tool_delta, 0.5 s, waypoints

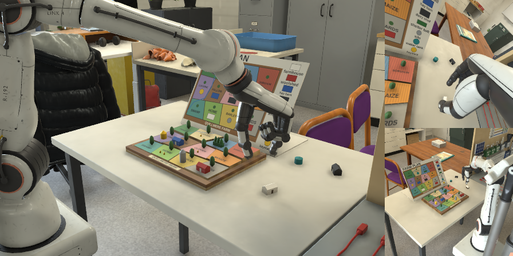R 169 384 854, 0 100 0, 95 0 30, 28, tips 21 32 177, 22 101 178, 9 62 105, -14 58 94, -30 56 84. Base. Camera 1284, 0 35 93, 100 1 0

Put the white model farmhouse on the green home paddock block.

R458507542499500476499t500499500i500500500m500501500r500500500l500500499 B500500500
